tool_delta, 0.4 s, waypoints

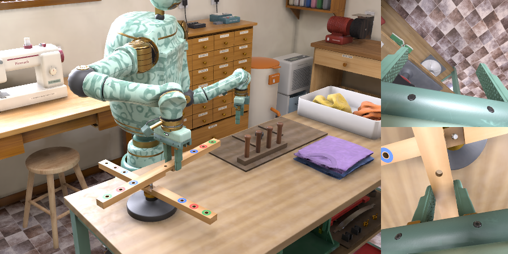R -55 613 1145, 1 100 0, -74 0 67, 30. L 245 817 2018, 0 100 0, 26 0 97, 110. Base. Camera 1552, 0 40 92, 100 0 0

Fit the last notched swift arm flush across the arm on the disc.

R532510516500501499471 L500500500 B500500500
